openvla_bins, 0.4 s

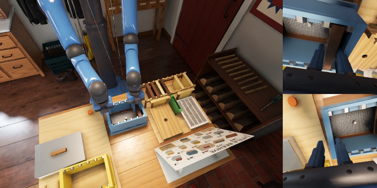R -198 104 811, -3 55 83, 95 -25 20, 28. L -28 86 887, 5 75 66, 95 -25 21, 29. Base. Camera 921, 4 -55 -83

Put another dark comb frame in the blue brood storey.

131 125 128 128 128 128 77 129 115 110 128 128 128 66 128 128 128
